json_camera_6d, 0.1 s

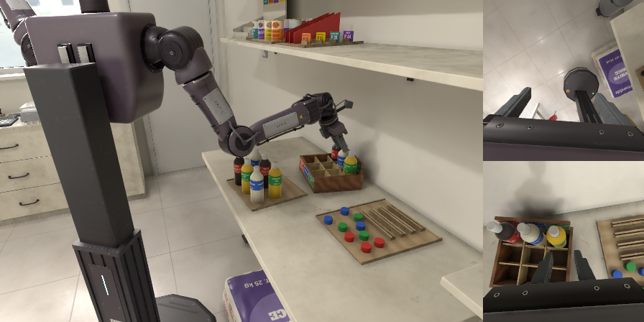R 385 -55 1160, 50 72 48, 25 41 -88, 36. L -565 -418 1277, 4 91 42, 96 8 -26, 110. Base. Camera 647, -4 -91 -42
{"right": {"position": [0.385, -0.055, 1.160], "rotation": [0.827, -0.562, -0.025, 0.249, 0.406, -0.879], "gripper": 0.036}, "left": {"position": [-0.565, -0.418, 1.277], "rotation": [0.268, -0.416, 0.869, 0.963, 0.080, -0.259], "gripper": 0.110}, "base": [0.000, 0.000, 0.000]}

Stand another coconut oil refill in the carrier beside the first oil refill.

{"right": {"position": [0.379, -0.052, 1.161], "rotation": [0.830, -0.557, -0.030, 0.241, 0.406, -0.882], "gripper": 0.040}, "left": {"position": [-0.561, -0.419, 1.277], "rotation": [0.268, -0.416, 0.869, 0.963, 0.082, -0.258], "gripper": 0.110}, "base": [0.000, 0.000, -0.001]}
